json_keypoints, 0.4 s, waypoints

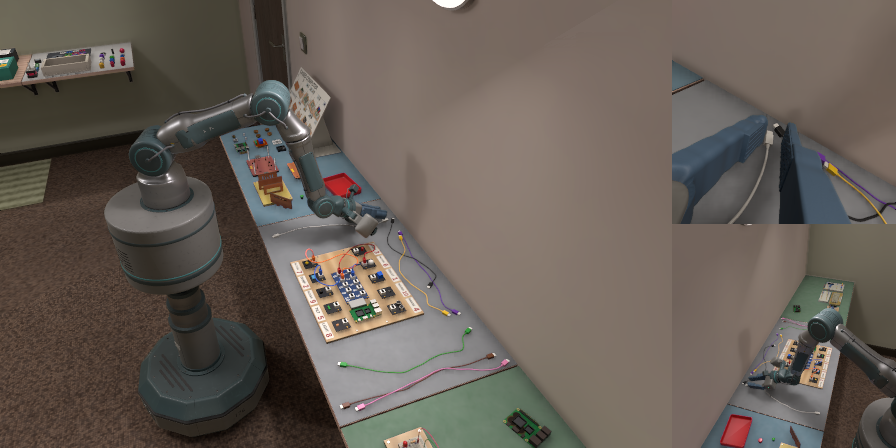R 603 -444 43, 85 -33 -41, -27 -94 21, 22. Base. Camera -499 -1428 1063, 54 60 -58, 73 -68 -3
{"arm": {"points": [501.8, -404.2, 92.4, 609.1, -424.5, 38.3, 597.9, -464.0, 47.2]}, "base": [0.0, 0.0, 0.000]}

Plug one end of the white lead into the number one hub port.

{"arm": {"points": [504.8, -413.4, 87.5, 613.3, -428.2, 34.7, 605.1, -465.5, 42.7]}, "base": [0.0, -0.2, 0.000]}
